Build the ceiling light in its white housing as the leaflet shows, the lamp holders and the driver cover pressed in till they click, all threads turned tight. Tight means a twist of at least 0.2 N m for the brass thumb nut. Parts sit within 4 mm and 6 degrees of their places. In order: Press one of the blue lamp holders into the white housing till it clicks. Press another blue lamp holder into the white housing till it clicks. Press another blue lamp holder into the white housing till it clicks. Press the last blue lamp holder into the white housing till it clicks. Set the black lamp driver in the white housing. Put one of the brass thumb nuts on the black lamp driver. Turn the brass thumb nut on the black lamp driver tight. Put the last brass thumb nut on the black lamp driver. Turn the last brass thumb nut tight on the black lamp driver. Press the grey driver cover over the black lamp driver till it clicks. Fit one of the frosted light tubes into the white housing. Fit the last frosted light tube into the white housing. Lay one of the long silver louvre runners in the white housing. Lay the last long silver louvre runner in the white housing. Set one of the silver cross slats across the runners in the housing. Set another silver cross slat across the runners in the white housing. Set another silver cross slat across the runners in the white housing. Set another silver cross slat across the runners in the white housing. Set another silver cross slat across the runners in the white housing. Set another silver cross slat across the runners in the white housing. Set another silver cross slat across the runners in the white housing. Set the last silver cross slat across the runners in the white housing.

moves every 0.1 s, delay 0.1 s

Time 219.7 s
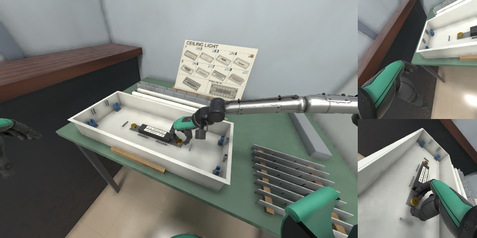C541 R507602332499600501409498541029t515524624i524569625m506566624r490540566l478539559e603526294 L402574293500600500532500405096t515512623i521394624m504394625r487393622l472396602e393583209 E481531

Rm501510502
Rm501511502
hold
R497500500500495499500m502512502
R497500500500483499500m502513502e498510503
R497501500499471499500
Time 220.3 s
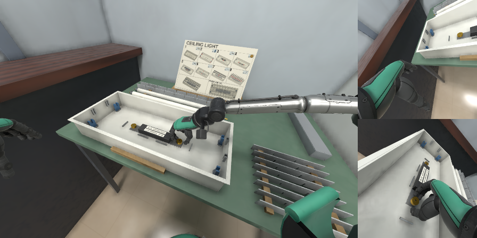C541 R507602333499600502405499532030t515524624i524569625m506567624r490540566l478539559e603528294 L402574293500600500532500405096t515512623i521394624m504394625r487393622l472396602e393583209 E481531

R498502499499466499500m501513502
R497502499499460499500m501513502
R496502499499454499500m501513503
R496502498499448499500i499499500m501513503
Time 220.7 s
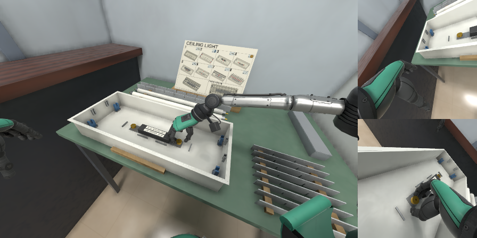C541 R507602333499600502403500477032t515524624i524570625m507571625r490540566l478539559e598532299 L402574293500600500532500405096t515512623i521394624m504394625r487393622l472396602e393583209 E481531

R496501499499443499500e458507528
R497500499499439499500m499505500e450504528
R498499499499438499500m499493498
R499499499499438499500m499490498e444501521
